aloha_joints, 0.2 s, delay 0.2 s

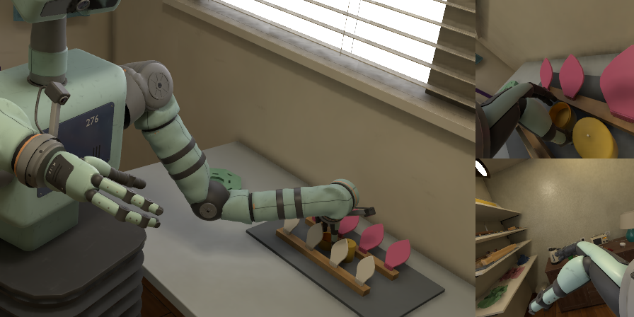R joints -2 107 37 136 70 -59 155, 442 -253 534, 67 64 -38, 73 -66 17, 81, tips 13 -10 103, 18 89 104, 3 90 105. L joints 28 15 33 78 9 -131 148, 396 549 35, 11 11 -99, 71 -71 0, 64, tips 13 -1 105, 18 -78 105, 3 -78 105. Torso joints 284. Base. Camera 852 -786 937, -43 78 -46, 85 52 9
[0.481, 0.255, 0.584, 1.355, 0.160, -2.292, 2.582, 0.80, 0.013, -0.001, 0.105, 0.018, -0.078, 0.105, 0.003, -0.078, 0.105, -0.041, 1.871, 0.651, 2.379, 1.221, -1.031, 2.713, 1.00, 0.013, -0.010, 0.103, 0.018, 0.089, 0.104, 0.003, 0.090, 0.105, 0.284, 0.000, 0.000, 0.000]

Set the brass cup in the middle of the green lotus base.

[0.479, 0.255, 0.584, 1.355, 0.161, -2.287, 2.579, 0.74, 0.013, -0.004, 0.105, 0.018, -0.074, 0.105, 0.003, -0.073, 0.105, -0.041, 1.873, 0.651, 2.379, 1.220, -1.030, 2.714, 1.00, 0.013, -0.010, 0.103, 0.018, 0.089, 0.104, 0.003, 0.090, 0.105, 0.284, 0.000, 0.000, 0.000]
